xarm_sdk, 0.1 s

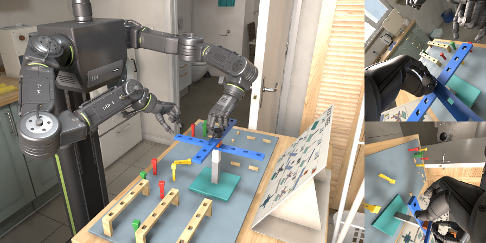R 433 -35 1036, 65 -2 -76, 3 100 0, 28, tips 12 11 104, 13 67 105, 6 37 62, -8 34 55, -18 33 50. L 586 -38 1060, -1 0 -100, 34 94 -1, 25, tips 12 -21 104, 20 -58 105, 6 -58 105, -8 -35 47, -18 -35 43. Base. Camera 860 -811 1476, -41 80 -43, 89 45 -2
right.set_servo_cartesian([433.1, -34.6, 1035.9, 180.0, 40.3, 178.0])
right.set_gripper_position(292)
right.move_thumb(12.3, 11.5, 104.2)
right.move_index(12.8, 66.8, 105.3)
right.move_middle(5.6, 36.8, 62.4)
right.move_ring(-8.5, 33.5, 55.2)
right.move_little(-17.6, 33.2, 49.6)
left.set_servo_cartesian([586.4, -38.4, 1060.5, -179.6, -0.4, 160.3])
left.set_gripper_position(260)
left.move_thumb(11.8, -20.6, 104.3)
left.move_index(20.3, -57.8, 105.4)
left.move_middle(5.6, -57.8, 104.9)
left.move_ring(-8.2, -35.3, 47.0)
left.move_little(-18.4, -35.0, 42.9)
base.move(0.0, 0.0, 0.0)

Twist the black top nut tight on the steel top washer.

right.set_servo_cartesian([432.7, -34.8, 1036.0, 180.0, 40.3, 178.0])
right.set_gripper_position(290)
right.move_thumb(12.4, 11.9, 104.2)
right.move_middle(5.6, 36.9, 61.7)
right.move_ring(-8.5, 33.5, 55.5)
right.move_little(-17.4, 33.3, 49.7)
left.set_servo_cartesian([585.8, -38.6, 1061.6, -179.9, 0.1, 162.8])
left.set_gripper_position(104)
left.move_thumb(12.3, -26.1, 103.3)
left.move_index(19.8, -54.8, 104.9)
left.move_middle(5.6, -55.3, 104.4)
left.move_ring(-8.3, -34.5, 47.5)
left.move_little(-18.1, -35.1, 42.8)
